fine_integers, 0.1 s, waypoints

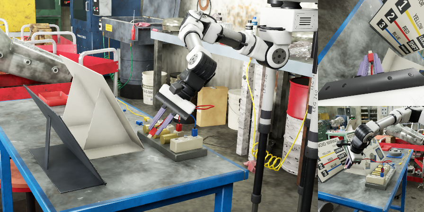R 849 289 130, 57 -12 -81, 66 -52 54, 15. Base. Camera 1314 1380 527, -38 -88 -27, -92 39 3
84897,28877,13002,23531,12536,6479,1501,0,0,0

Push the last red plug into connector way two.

80172,26630,13764,21575,15098,2123,796,-4,-22,2
